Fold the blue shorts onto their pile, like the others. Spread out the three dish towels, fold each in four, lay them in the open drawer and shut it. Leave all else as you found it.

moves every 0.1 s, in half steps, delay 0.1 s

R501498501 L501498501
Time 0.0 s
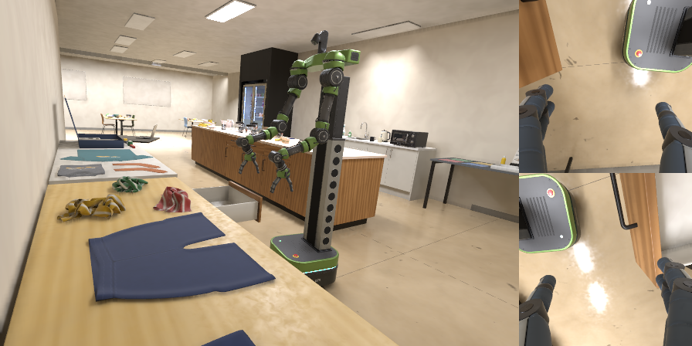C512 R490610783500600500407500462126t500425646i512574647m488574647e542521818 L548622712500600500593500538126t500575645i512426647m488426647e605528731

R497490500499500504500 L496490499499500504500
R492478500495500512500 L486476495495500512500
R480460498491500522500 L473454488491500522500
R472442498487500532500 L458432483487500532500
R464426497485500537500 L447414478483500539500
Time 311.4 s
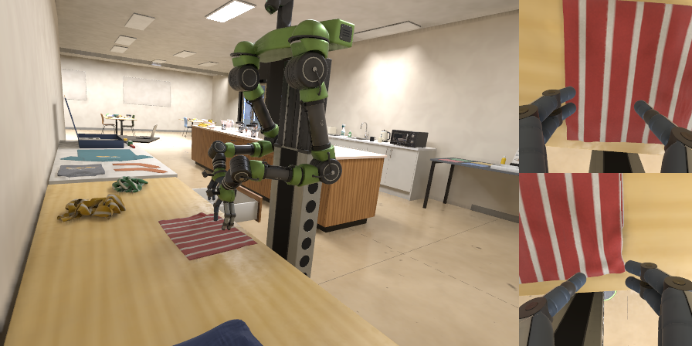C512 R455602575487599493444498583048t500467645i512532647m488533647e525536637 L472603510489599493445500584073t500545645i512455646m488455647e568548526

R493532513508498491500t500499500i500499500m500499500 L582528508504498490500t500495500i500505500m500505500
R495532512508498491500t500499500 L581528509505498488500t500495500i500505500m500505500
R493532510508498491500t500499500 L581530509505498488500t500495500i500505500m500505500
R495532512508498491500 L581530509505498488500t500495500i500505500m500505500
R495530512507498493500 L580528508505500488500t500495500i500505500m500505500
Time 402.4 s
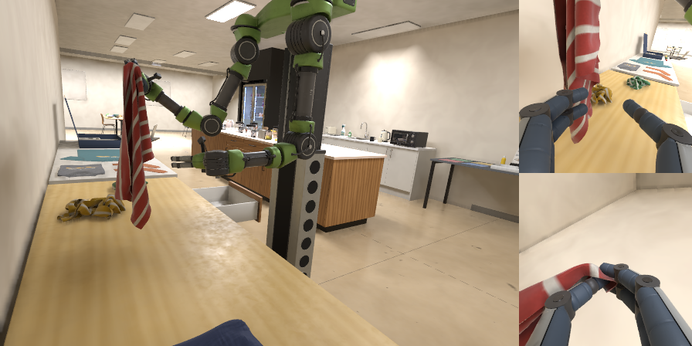C512 R382464522507453412455420539000t500497644i512501646m488503647e443517599 L430546512414514549550501587044t500531646i512470647m488470647e540524517

hold
hold
hold
hold
hold
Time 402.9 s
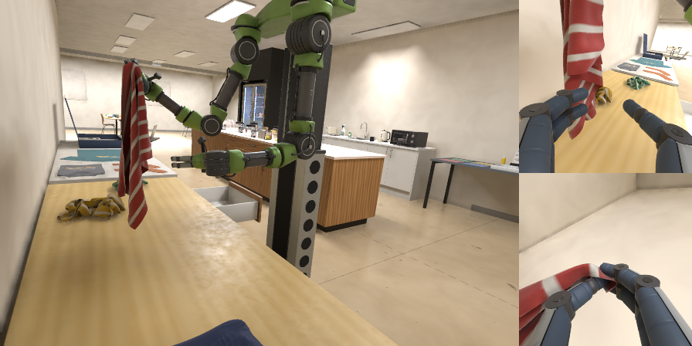C512 R382464522507453412455420539000t500497644i512501646m488503647e443517599 L431546512414514549550501587044t500531646i512470647m488470647e540524517

hold
hold
hold
hold
hold
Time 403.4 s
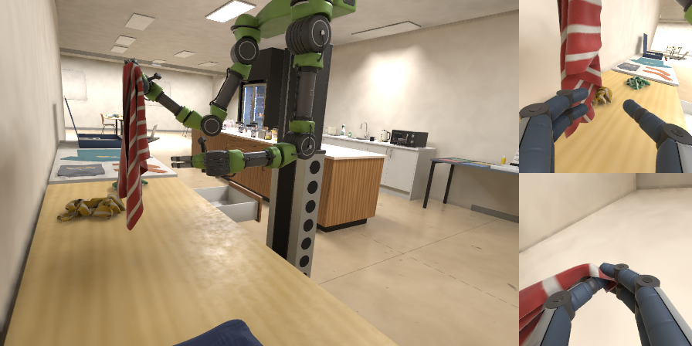C512 R382464522507453412455420539000t500497644i512501646m488503647e443517599 L431546512414514549550501587044t500531646i512470647m488470647e540524517

hold
hold
hold
hold
hold
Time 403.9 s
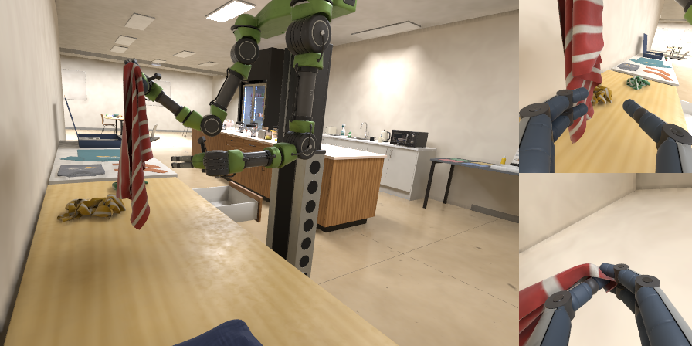C512 R382464522507453412455420539000t500497644i512501646m488503647e443517599 L431546512414514549550501587044t500531646i512470647m488470647e540524517

hold
hold
hold
hold
hold
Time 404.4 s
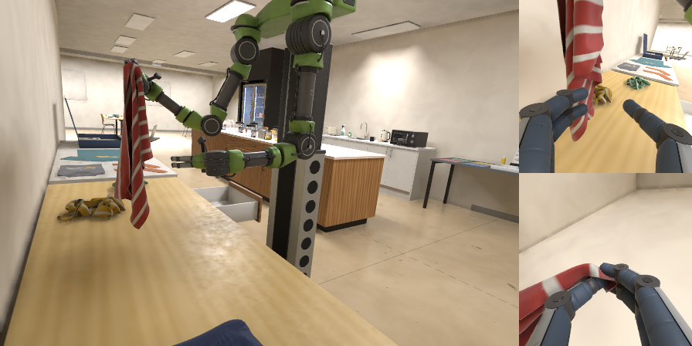C512 R382464522507453412455420539000t500497644i512501646m488503647e443517599 L431546512414514549550501587044t500531646i512470647m488470647e540524517

hold
hold
hold
hold
hold
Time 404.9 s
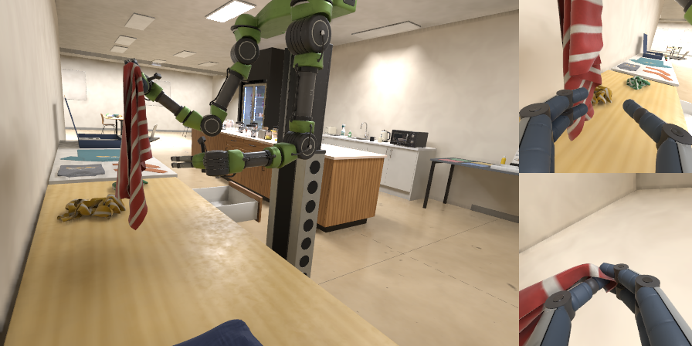C512 R382464522507453412455420539000t500497644i512501646m488503647e443517599 L431546512414514549550501587044t500531646i512470647m488470647e540524517

hold
hold
hold
hold
hold
hold
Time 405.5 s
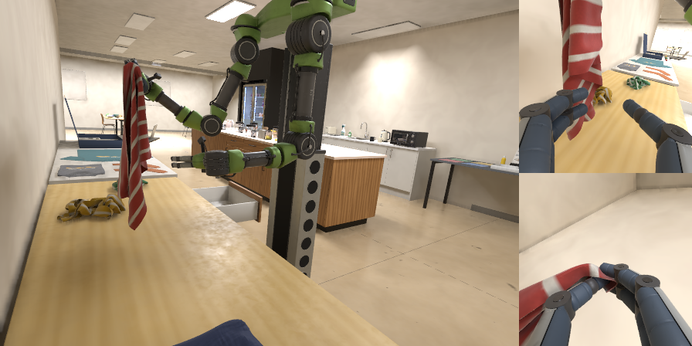C512 R382464522507453412455420539000t500497644i512501646m488503647e443517599 L431546512414514549550501587044t500531646i512470647m488470647e540524517

hold
hold
hold
hold
hold
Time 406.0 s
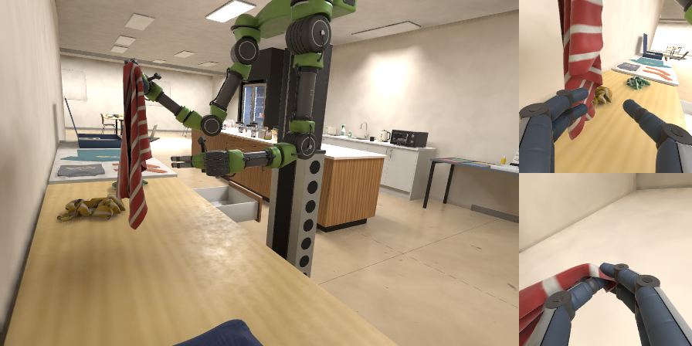C512 R382464522507453412455420539000t500497644i512501646m488503647e443517599 L431546512414514549550501587044t500531646i512470647m488470647e540524517

hold
hold
hold
hold
hold
L497500494504498493500
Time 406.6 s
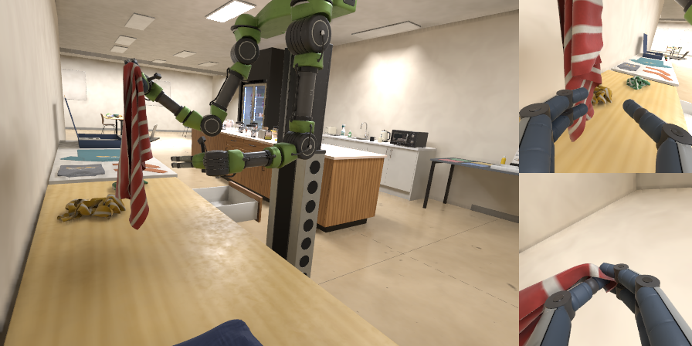C512 R382464522507453412455420539000t500497644i512501646m488503647e443517599 L431546512414514549550501587044t500531646i512470647m488470647e540524517

L491502489505498486500
L482504478509494473500
L475506471511492464500
L472508466514490458500
L472510466516490455500
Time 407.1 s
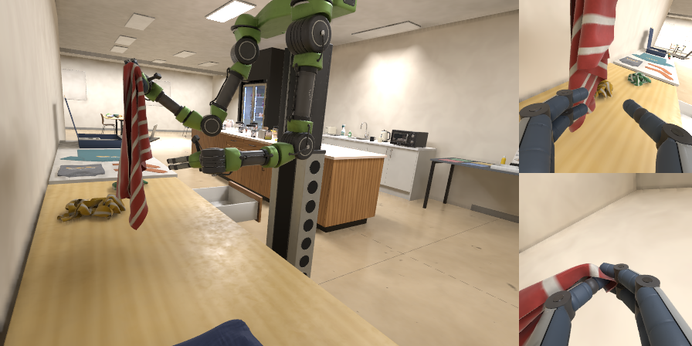C512 R382464522507453412455420539000t500497644i512501646m488503647e443517599 L427547508415524547546489588044t500531646i512470647m488470647e538524516

L474510466515492454500
L474510466516492453500
L476510467515492454500
L479510470518490454500t500499500i500501500m500501500
L480508471516490455500
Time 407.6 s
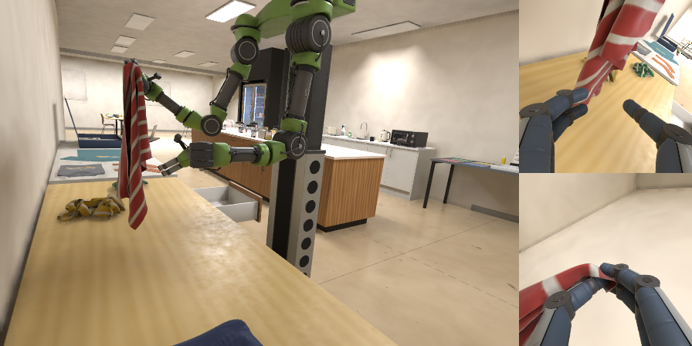C512 R382464522507453412455420539000t500497644i512501646m488503647e443517599 L421551501425547546533465588044t500531646i512470647m488470647e528524509

L482506472516490455500
L483506474516490455500
L483504477518490454500
L485504478518490454500
L486502479518490454500t500499500i500502500m500501500
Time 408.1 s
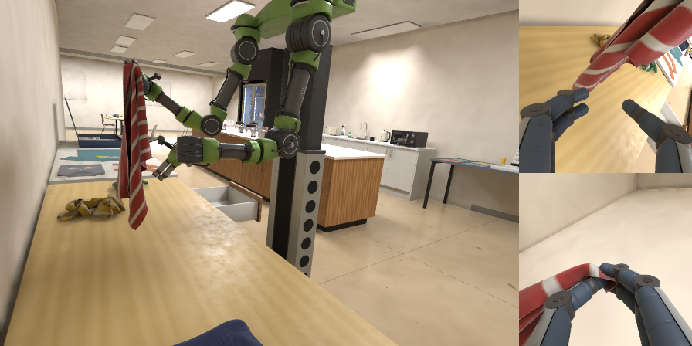C512 R382464522507453412455420539000t500497644i512501646m488503647e443517599 L418552496439563548513448584043t500531646i512471647m488471647e521522504

L488502481516490455500i500501500
L489500482516490455500
L489500485516488455500
L489498485516488455500
L490496488518488454500
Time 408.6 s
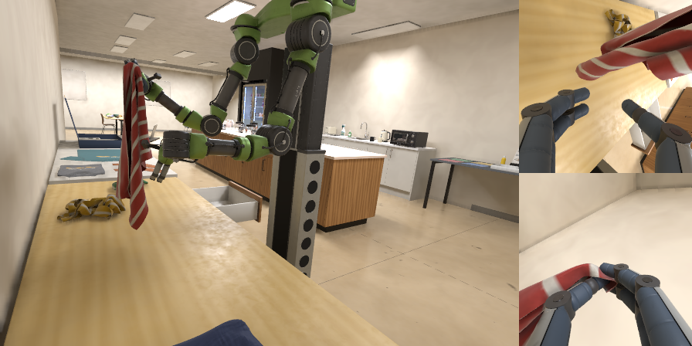C512 R382464522507453412455420539000t500497644i512501646m488503647e443517599 L416553493455572552492439579041t500530646i512471647m488471647e515520500

L491496489518490454500t500499500i500502500m500501500
L490494491519490455500i500501500
L491494492518490457500
L490492493518488457500
L491490495516488455500t500499500m500501500
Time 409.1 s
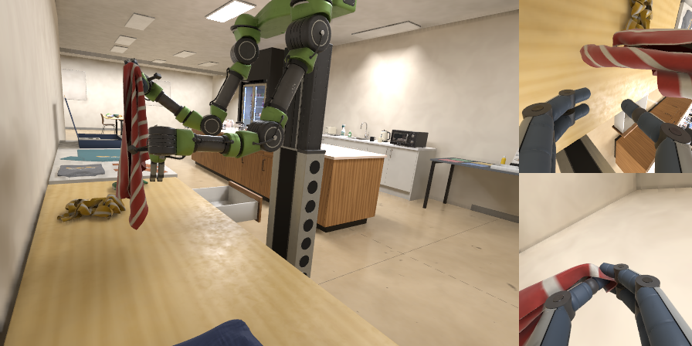C512 R382464521507453412455420539000t500497644i512501646m488503647e443517599 L414553491476577559464436568040t500529646i512472647m488472647e505516494

L490490496516488455500
L490488499518488457500
L489486500518488457500
L489486500519488455500i500501500m500501500
L487486502519488455500
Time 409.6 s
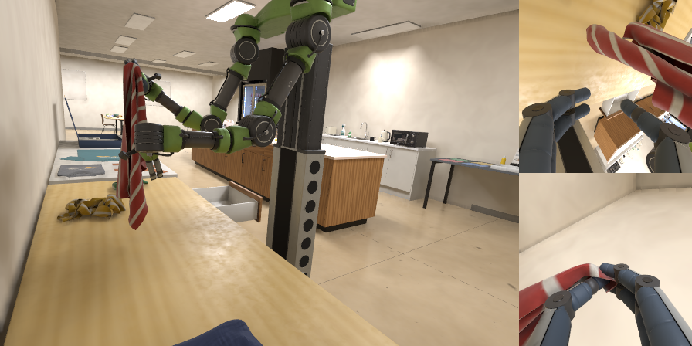C512 R382464522507453412455420539000t500497644i512501646m488503647e443517599 L412551490494574567441443557038t500528646i512473647m488473647e498511490

L486484503519488455500
L486484506518488457500
L485482505518488457500t500499500i500501500m500501500
L483480506518486457500
L483480506518486457500
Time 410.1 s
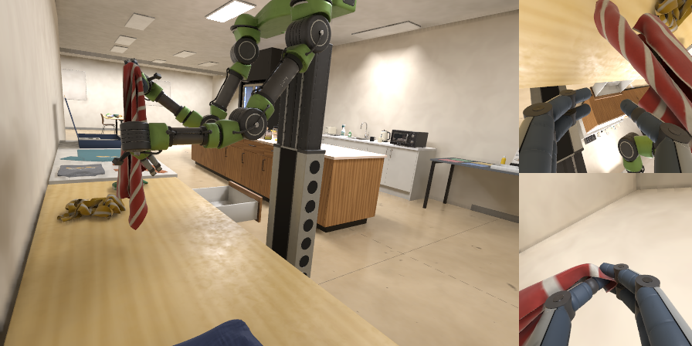C512 R382464522507453412455420539000t500497644i512501646m488503647e443517599 L409548491509564576421458545036t500528646i512474647m488474647e490505486

L482478508518486457500t500499500
L479478508518486457500
L478478509518486457500
L478476509518486457500i500501500
L476476511519486458500
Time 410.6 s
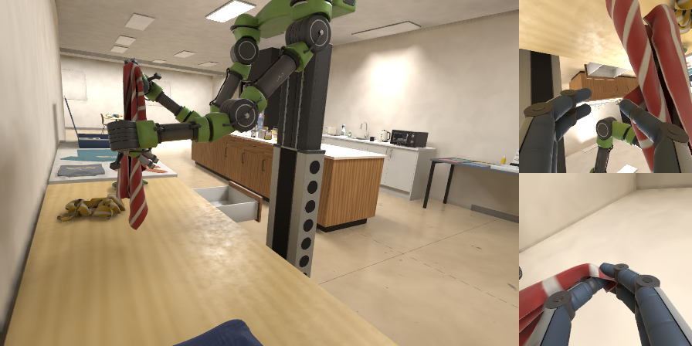C512 R382464522507453412455420539000t500497644i512501646m488503647e443517599 L405544493518551584409477534035t500527646i512474647m488474647e484500484

L475476510519486458500
L479478508517488464500
L483482506513490471500
L492488506508494483500
L499492504
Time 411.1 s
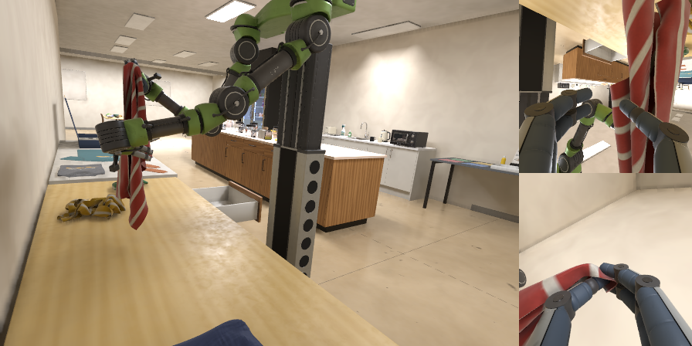C512 R382464522507453412455420539000t500497644i512501646m488503647e443517599 L400540494522536591403498525035t500527646i512475647m488474647e476492480

hold
hold
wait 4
L506496503
hold
hold
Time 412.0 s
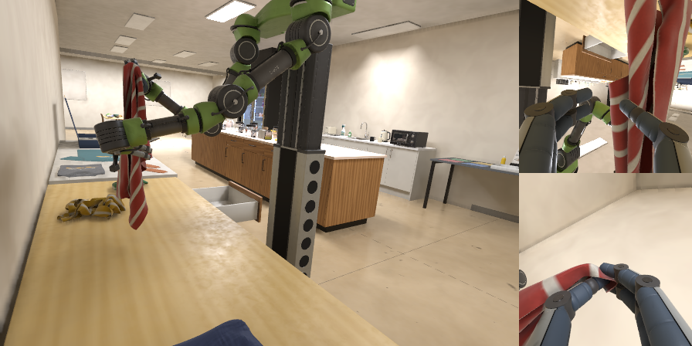C512 R382464522507453412455420539000t500497644i512501646m488503647e443517599 L400539495522534591403500524035t500527646i512475647m488474647e476491480

hold
hold
L504500504504494498500t500499500i500501500m500501500
L506502508508488500500
L509506514516480501500t500495499i500504499m500504499
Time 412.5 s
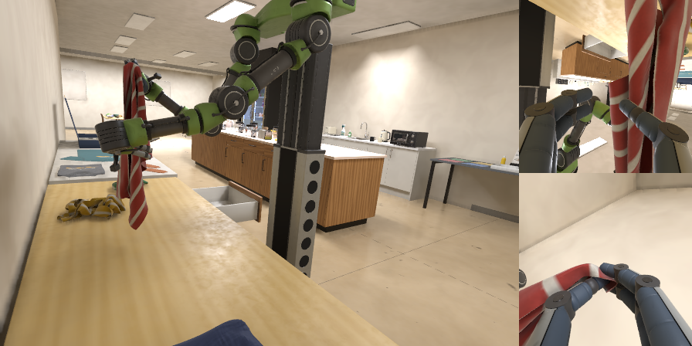C512 R382464522507453412455420539000t500497644i512501646m488503647e443517599 L400539495521534592403500523034t500526645i512475647m488475647e476491481

L511506518521474503500t500497500i500502500m500503500
L512508519526470505500t500495499i500505499m500505499
L512508522526468505500t500499500i500502500m500502500
L511508524529468504500t500496499i500504499m500503499
L511508524527468503500t500499501i500501501m500501501
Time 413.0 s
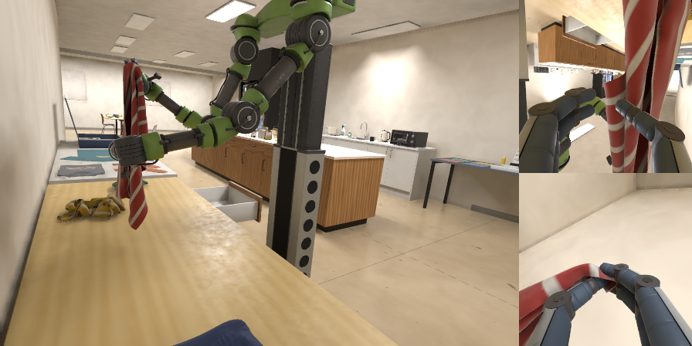C512 R382464522507453412455420539000t500497644i512501646m488503647e443517599 L401541499502519598400496503024t500521645i512480646m488479646e488504486

L510508525527468503500t500497500i500502500m500502500
L508508527524472503500t500501500i500499500m500499500
L503506535517480502500t500501500m500500501
L499504543i500499500m500499500
L495502547
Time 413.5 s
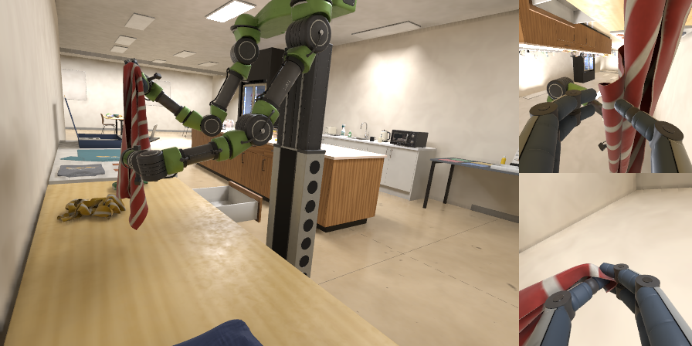C512 R382464522507453412455420539000t500497644i512501646m488503647e443517599 L401542504486505599401495486023t500521645i512480646m488480647e497511492

L495502547
L496500543
L497500533
L501498523
L500498511
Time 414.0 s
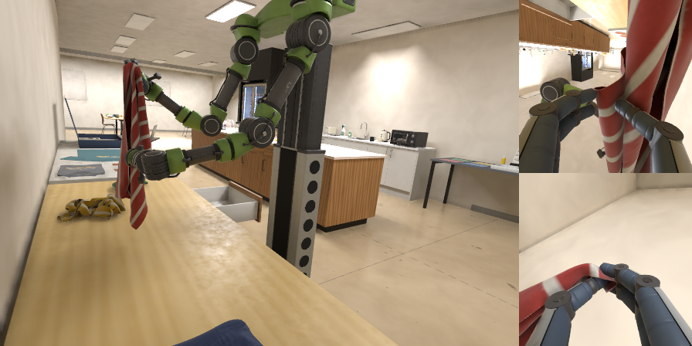C512 R382464522507453412455420539000t500497644i512501646m488503647e443517599 L400542512485504599401495485024t500521645i512480646m488479646e500514496

Lm500501500
hold
hold
hold
hold
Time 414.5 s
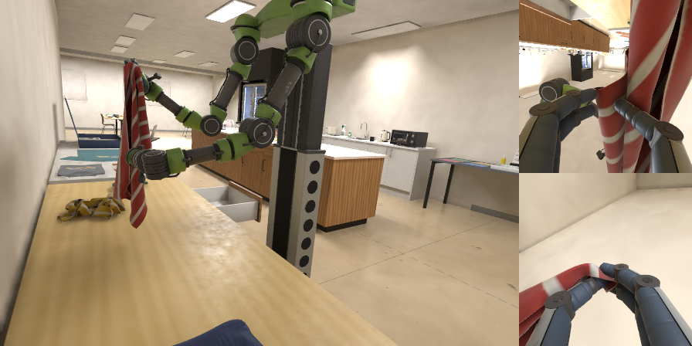C512 R382464522507453412455420539000t500497644i512501646m488503647e443517599 L400542513484504599401495485023t500521645i512480646m488480646e500514497

hold
hold
hold
hold
hold
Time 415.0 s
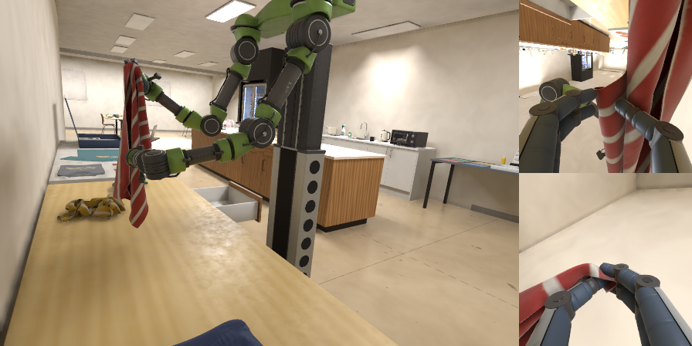C512 R382464522507453412455420539000t500497644i512501646m488503647e443517599 L400542513484504599401495485023t500521645i512480646m488480646e500514497

hold
hold
hold
hold
hold
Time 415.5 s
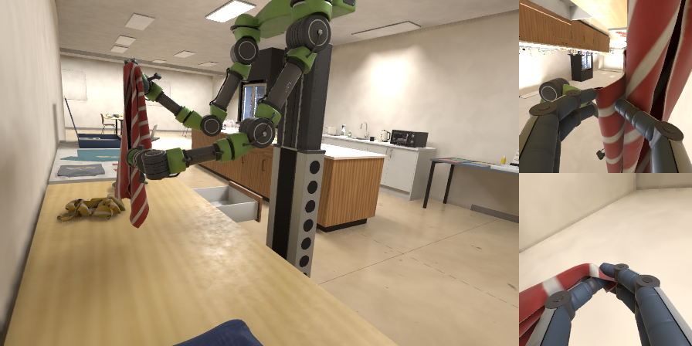C512 R382464522507453412455420539000t500497644i512501646m488503647e443517599 L400542513484504599401495485023t500521645i512480646m488480646e500514497

hold
hold
hold
hold
hold
hold
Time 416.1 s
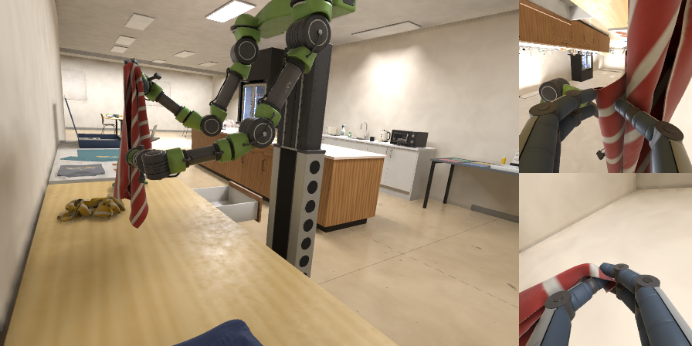C512 R382464522507453412455420539000t500497644i512501646m488503647e443517599 L400542513484504599401495485023t500521645i512480646m488480646e500514497

hold
L506498481t500501500i500499500m500499500
L511496458t500503500i500498500m500497500
L517496426
R503498500500502500500 L521494406499500501500i500498500
R504498498500506500500 L524496408492498506500
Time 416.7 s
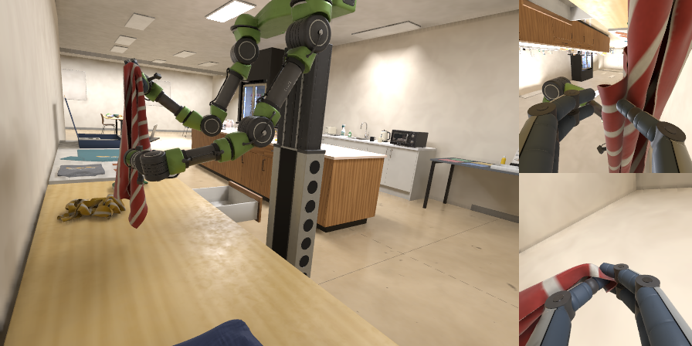C512 R382464522507453412455420539000t500497644i512501646m488503647e443517599 L401542504484504599401495484028t500523645i512478646m488478646e498512493

R504498498500510500500 L526498424484498512500m500499500
R507498498500514500500 L529502451474498520500
R507498498500520500500 L530504473467498524500
R507498498500524500500 L532506489463498526500
R507496498499526501500 L532506494459498527500t500501500i500499500
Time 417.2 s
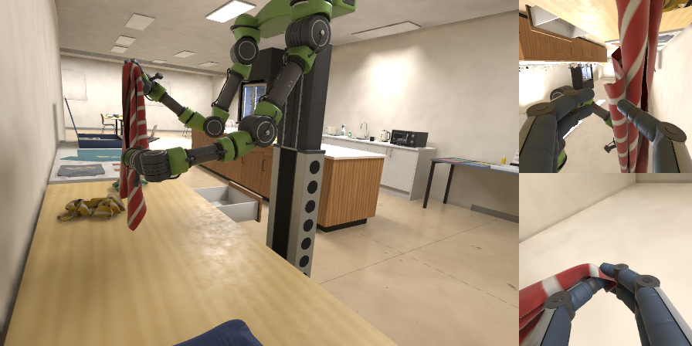C512 R382464521498453412459420543000t500497644i512501646m488502647e448519600 L406543493481518597403481485029t500524645i512477646m488477646e502513490

R506498497499528501500 L531506496459498527500
R506498497499530501500 L529508494459498527500
R505498494500532500500 L528508496460500529500
R505498494500532500500 L528506496460500529500
R507498495500534500500 L528506499460500529500
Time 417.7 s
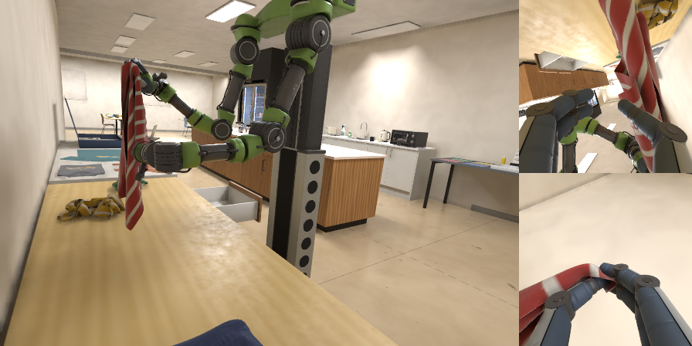C512 R382464520482453413468420550000t500497644i512501646m488503647e455521601 L411545492476538589408461491031t500525645i512477646m488477646e509517494

R507498495500536500500 L530506500459500527500m500499500
R507498495500536500500 L528506502459498527500
R508498494500536500500 L528504502459500527500
R508498494499538501500 L527504503459500527500
R507498493499538501500 L526504505459500527500
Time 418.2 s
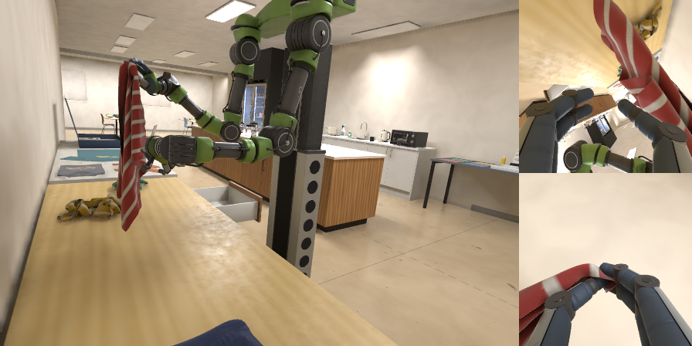C512 R383464519460453421482420557000t500497644i512501646m488502647e467523603 L416547492465557575418442506031t500525645i512477646m488476646e519521501

R505498494499540501500 L524504506460500526500
R505498494500538500500 L523504507460500526500t500501500i500499500
R507498493500540500500 L522504509459500527500
R507498493500540500500 L522502512459500527500
R507498493500540500500 L520500513459502527500
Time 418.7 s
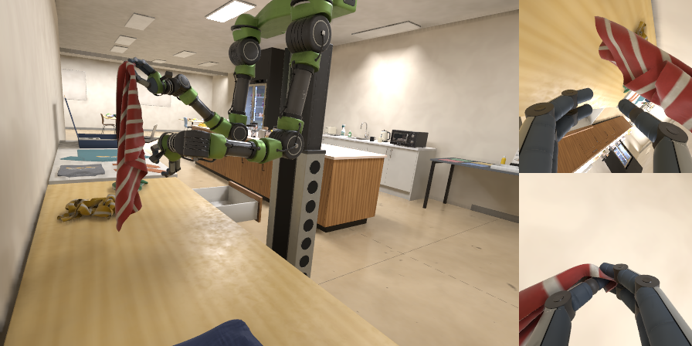C512 R383464517441453434497420560000t500497644i512501646m488502647e474524606 L420548492454568557430432524032t500525645i512476646m488476646e528523508

R507498493500540500500 L520500513459502527500
R505496494499538501500 L519500515459502527500
R507496493499538501500 L518502516459502527500m500499500
R505498494500538500500 L516500518460500526500
R507496493500538500500 L518500519460500526500
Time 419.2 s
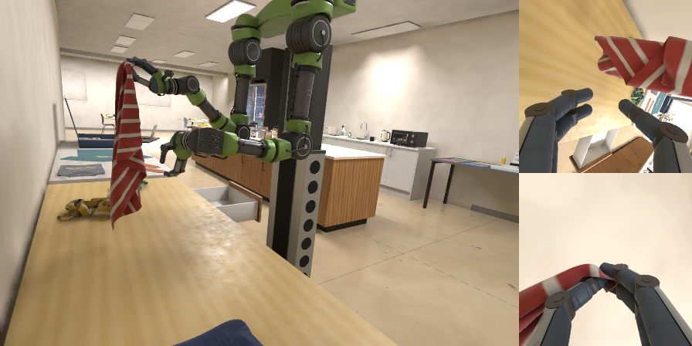C512 R383464516426453452513420558000t500497644i512501646m488502646e475524605 L423549494441571538443430544033t500526645i512476646m488475646e537524515

R505496494500538500500 L516498521459500527500
R504496493500538500500 L515498522457502526500
R504498493500538500500 L514498523457502526500
R504498493499536501500 L512498525457502526500t500501500i500499500
R504498493499536501500 L512496525457502526500
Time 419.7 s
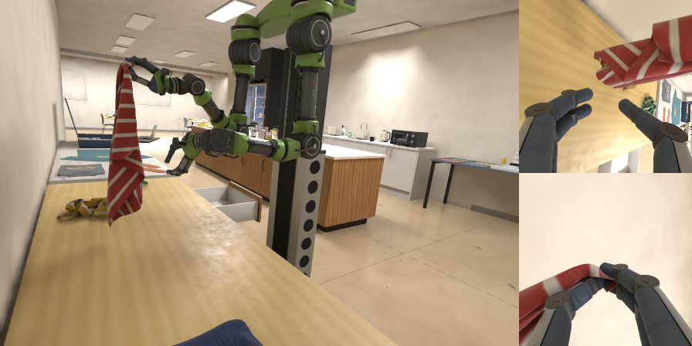C512 R383464515417453469525420554000t500497644i512501646m488502646e474524602 L425549498430568520455435561033t500526645i512476646m488475646e545524520

R504498496500534500500 L511496526457502526500
R504496496500532500500 L511494529459502524500
R504496496500530500500 L510496531459502524500
R504496496500530500500 L510494531459502524500
R504498496500528500500 L507494531457502526500
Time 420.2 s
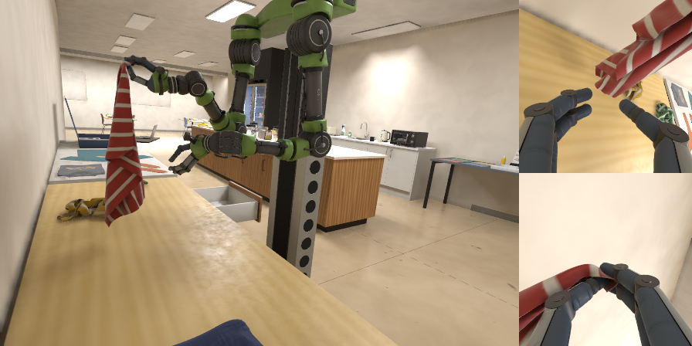C512 R383463513412453490538420547000t500497644i512501646m488502646e471522592 L427548503418557501466450580034t500526645i512475647m488475646e557522525

R503498497500524500500 L508496532457502526500
R503498497500518500500 L507494534457502526500
R501498499500514500500 L506494535457502526500
R503498500500512500500 L506494535457502526500m500499500
R503498500500510500500 L504494537459502524500
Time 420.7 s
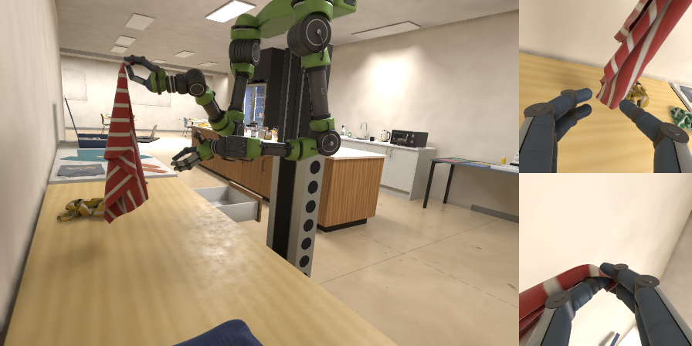C512 R384463513412453501543420542000t500497644i512501646m488502646e469521587 L428547508410542489474468591034t500526645i512475647m488475646e564520525

L504494537459502524500
R501498501 L503492535459502524500
L504492534457502523500
L504494531463502520500
L504496525470500515500
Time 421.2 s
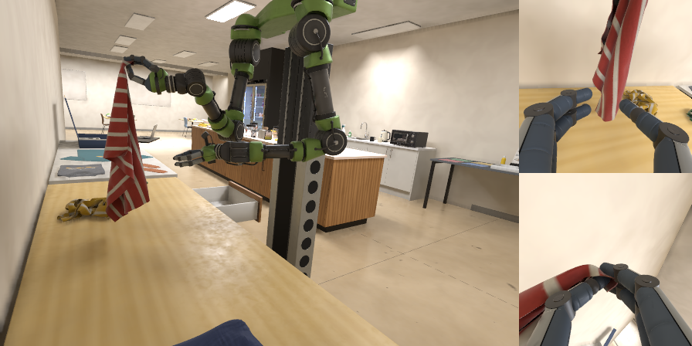C512 R384463513412453504544420540000t500497644i512501646m488502646e469521585 L428545514404522481478491597035t500526645i512475647m488474647e569519521

L502498518482500511500
L502498510
hold
hold
hold
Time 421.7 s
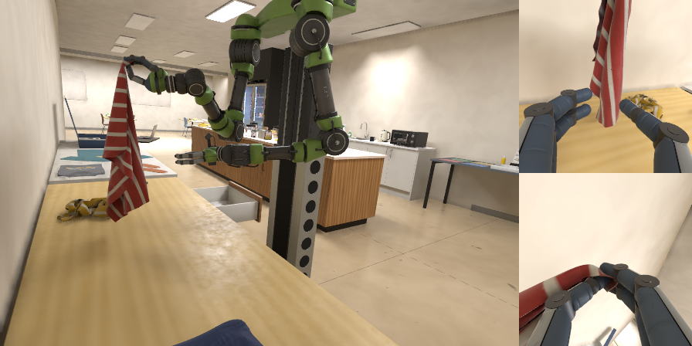C512 R384463512412453504544420540000t500497644i512501646m488502646e469521585 L428544517403514479479500598035t500526645i512475647m488474647e570519519

hold
hold
R502498504 L499498501
L497498503
hold
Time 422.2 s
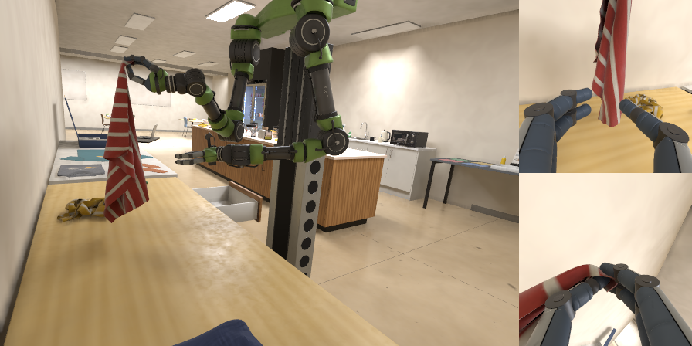C512 R384463513412453504544420540000t500497644i512501646m488502646e469521585 L428544516403514479479500598035t500526645i512475647m488474647e570519519

hold
R500498503
hold
hold
hold
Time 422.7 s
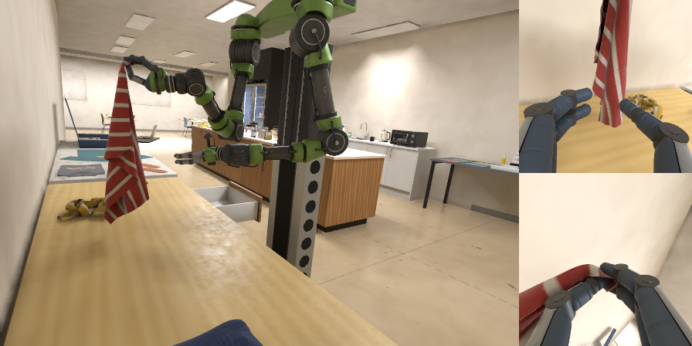C512 R383463513412453504544420540000t500497644i512501646m488502646e469521585 L428544517403514479479500598035t500526645i512475647m488474647e570519519

hold
hold
hold
hold
hold
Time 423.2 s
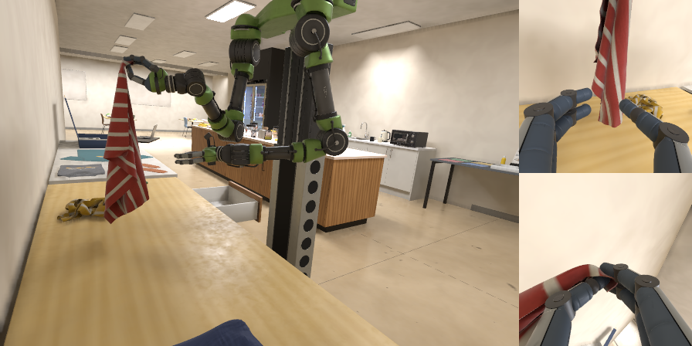C512 R383463513412453504544420540000t500497644i512501646m488502646e469521585 L428544517403514479479500598035t500526645i512475647m488474647e570519519

hold
hold
hold
hold
hold
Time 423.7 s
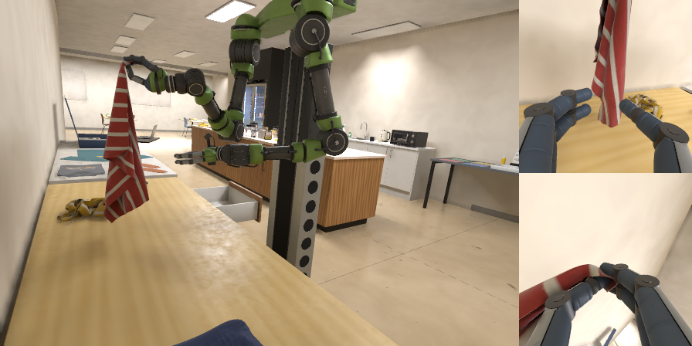C512 R383463513412453504544420540000t500497644i512501646m488502646e469521585 L428544517403514479479500598035t500526645i512475647m488474647e570519519

hold
hold
hold
hold
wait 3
L500500489499508501500
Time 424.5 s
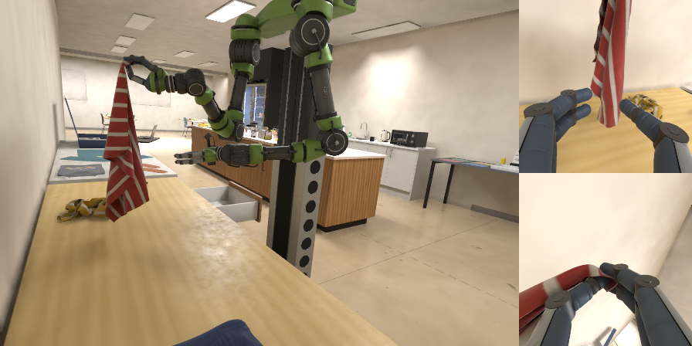C512 R383463513412453504544420540000t500497644i512501646m488502646e469521585 L428544517403514479479500598035t500526645i512475647m488474647e570519519

L495500473499516501500
L491502451499526504500
L487502434499534504500t500499500i500501500m500501500
L485504424499540504500i500501500
L484504420499544504500
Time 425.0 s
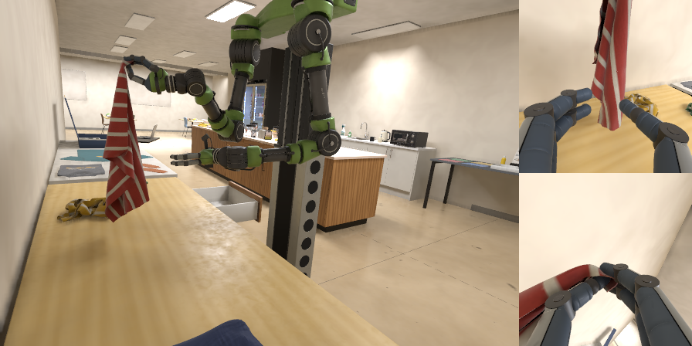C512 R383463513412453504544420540000t500497644i512501646m488502646e469521585 L426545508401512495495500600034t500526645i512475646m488475647e560521525

L478504423500544503500
R503498503 L470502429500546503500
L463502434501546501500
L459502438501544501500
L464500448501538501500
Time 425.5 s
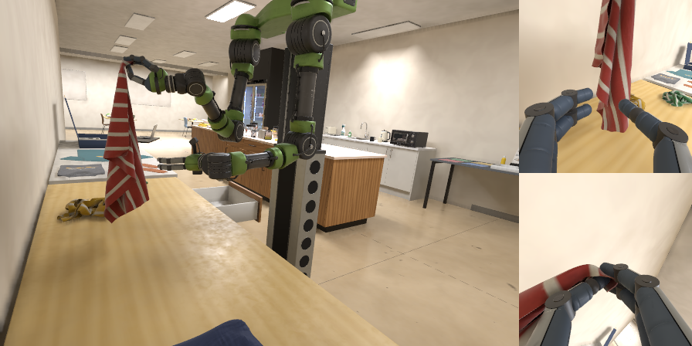C512 R383463513412453504544420540000t500497644i512501646m488502646e469521586 L419546494404509526526500597033t500526645i512476646m488475646e536524514

L471498460499530501500
L483498477500520500500
hold
hold
hold
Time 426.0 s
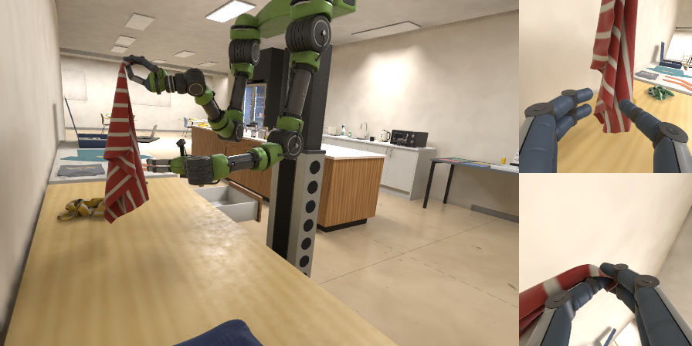C512 R383463513412453504544420540000t500497644i512501646m488502646e469521586 L416546489408509539539500592033t500526645i512476646m488475646e525523505

hold
hold
hold
hold
hold
